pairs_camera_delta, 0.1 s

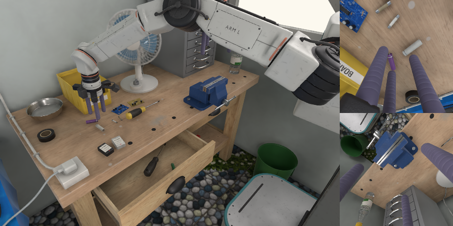R 179 -270 932, 0 81 58, -72 40 -56, 116. L -302 -1 934, -3 81 59, 34 56 -75, 46. Camera 763, 1 -81 -58

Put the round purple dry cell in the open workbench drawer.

R: position x=+0 y=+0 z=+0 | L: position x=-26 y=-4 z=+8 rotation rx=+0.5 ry=+0.7 rz=+1.1
